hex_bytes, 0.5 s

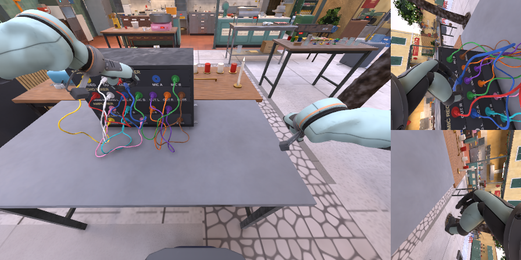R 332 322 301, 52 85 7, -4 -6 100, 14, tips 14 21 90, 15 58 91, 5 37 62. L -221 207 397, -25 85 47, -84 5 -54, 4, tips 15 -27 91, 15 -48 92, 5 -38 53. Base. Head 0 35. Camera 519, 0 71 70, 100 0 0

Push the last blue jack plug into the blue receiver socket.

800800800800800800D208008008008008008008008008008435C783AA6E833BEBFFF800800800800800800800800800800800800800800
